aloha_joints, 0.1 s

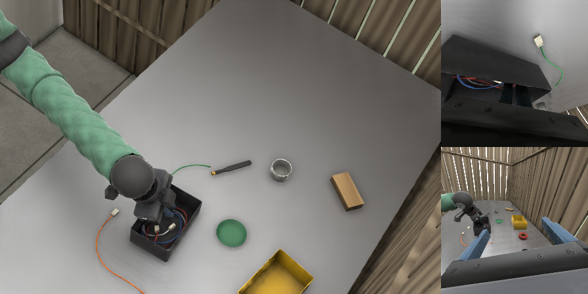R joints 23 -1 -5 87 80 -71 92, 862 20 244, 28 96 -7, 91 -24 33, 110. L joints 10 23 -11 99 -1 -94 32, 738 422 30, 26 38 -89, -40 88 26, 9. Torso joints 916. Camera 1108 -235 1405, -23 52 -82, 79 59 16
[0.181, 0.403, -0.196, 1.734, -0.013, -1.633, 0.558, 0.08, 0.402, -0.020, -0.092, 1.511, 1.389, -1.238, 1.613, 1.00, 0.916]

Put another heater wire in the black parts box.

[0.182, 0.402, -0.196, 1.733, -0.011, -1.634, 0.557, 0.20, 0.403, -0.020, -0.092, 1.509, 1.389, -1.238, 1.612, 1.00, 0.916]
